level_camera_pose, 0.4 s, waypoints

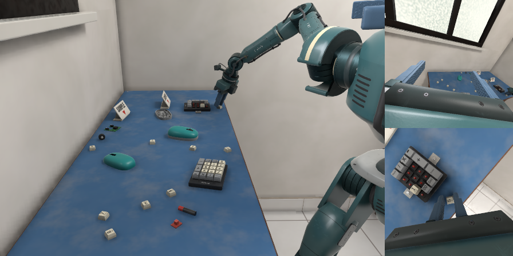R 116 420 1298, -30 92 24, 62 0 79, 22. L 197 13 365, -93 7 36, 36 -3 93, 110. Base. Camera 444, 0 38 92, 100 0 0
R529605575470592524562500579022 L549503341407507536536497593110 B500500500

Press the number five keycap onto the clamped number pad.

R529606575470592524562500578016
